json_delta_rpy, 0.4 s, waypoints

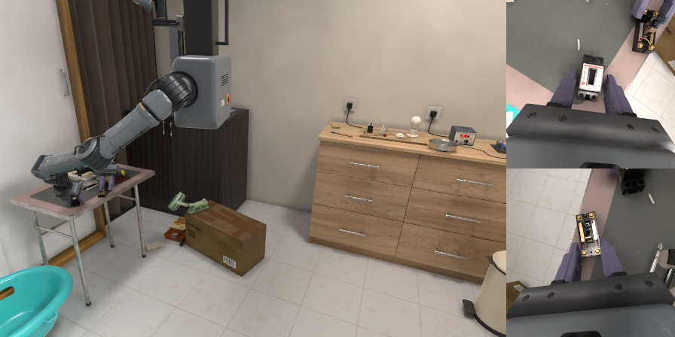R 524 -29 18, -11 63 -77, 98 17 0, 33. L 581 114 20, 10 -56 -83, -99 -17 0, 45. Base. Camera -369 1296 733, 11 -92 -38, -99 -13 3

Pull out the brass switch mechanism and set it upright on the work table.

{"right": {"position": {"x": 0.8, "y": -0.9, "z": -1.0}, "grip": 0.00}, "left": {"position": {"x": -0.2, "y": -0.4, "z": 9.8}}, "base": {"forward": 0.0, "left": -0.1, "turn_left": 0.0}}
